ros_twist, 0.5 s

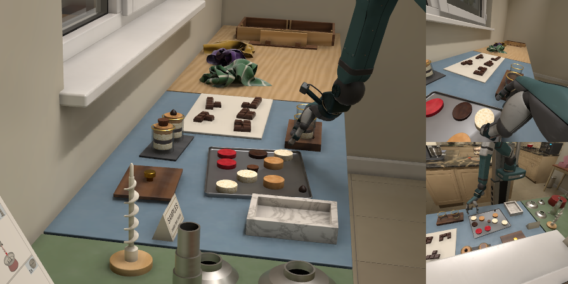R 326 -522 849, 53 -11 -84, -21 -98 0, 40, tips 15 9 125, 15 84 126, 6 44 74. Camera 643 1232 1439, -6 -94 -33, -100 5 4

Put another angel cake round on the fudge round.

twist: {linear: {x: 0.001, y: 0.005, z: -0.038}, angular: {x: -0.01, y: -0.03, z: -0.02}}
gripper: {position: 0.040}
thumb: {thumb_x: 0.000, thumb_y: 0.000, thumb_z: 0.000}
index: {index_x: 0.000, index_y: 0.000, index_z: 0.000}
middle: {middle_x: 0.000, middle_y: 0.000, middle_z: 0.000}
